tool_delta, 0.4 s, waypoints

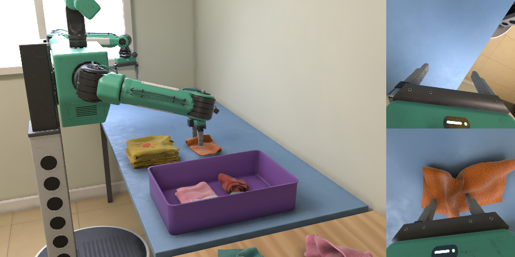R 10 715 1800, 0 100 -1, 32 -1 -95, 72. L -382 507 2241, 0 100 0, -84 0 -55, 110. Base. Camera 740, -1 34 94, 100 2 0

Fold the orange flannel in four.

R500500480501500500500 L501500499501500501500 B500500500
